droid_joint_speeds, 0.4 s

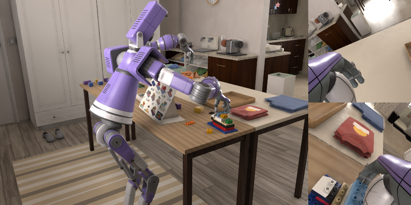R joints 70 63 -60 111 42 -68 56, 506 -283 891, -7 -1 -100, 99 -12 -7, 58, tips 14 9 124, 23 82 125, 7 81 125, -10 43 56. L joints 119 34 -82 57 61 -77 48, 701 290 1115, 0 0 -100, -91 -41 0, 43, tips 15 -17 124, 24 -75 125, 6 -75 125, -10 -40 66. Torso joints 454. Base. Camera -703 -1502 1498, 49 82 -30, 86 -52 -3

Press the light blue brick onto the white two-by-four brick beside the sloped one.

[-0.11, 0.08, 0.01, 0.14, -0.25, 0.12, 0.17, 0.55, 0.000, 0.003, -0.001, 0.000, 0.000, 0.000, 0.001, -0.003, 0.001, 0.000, 0.000, 0.000, 0.00, 0.00, 0.00, 0.00, 0.00, 0.00, 0.00, 0.55, 0.000, 0.000, 0.000, 0.000, 0.000, 0.000, 0.000, 0.000, 0.000, 0.000, 0.000, 0.000, 0.000, 0.000, 0.000, 0.000]
